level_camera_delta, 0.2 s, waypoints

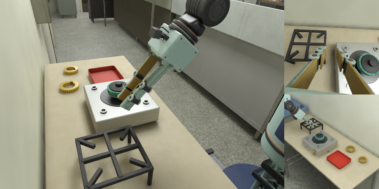R -30 343 494, -60 78 -18, -28 1 96, 35. Base. Camera 514, 3 55 83, 100 -5 0

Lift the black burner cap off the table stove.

R498485547501504500503 B500500500
